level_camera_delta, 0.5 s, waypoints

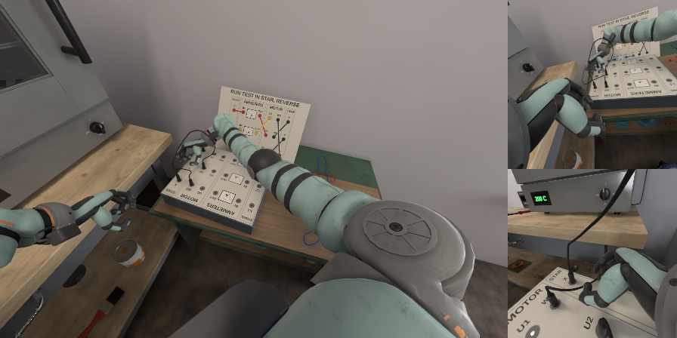R -209 489 434, -19 67 -72, -97 -1 24, 12, tips 14 22 91, 14 56 91, 6 37 62. L -244 388 179, 47 88 8, 17 0 -98, 11, tips 14 -22 90, 14 -57 92, 6 -36 62. Base. Head -36 41. Camera 613, 7 75 66, 100 -9 0

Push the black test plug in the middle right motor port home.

R545378546563513477501t500500500i500500500m500500500 L500500500500500500501t500500500i500500500m500500500 E500500
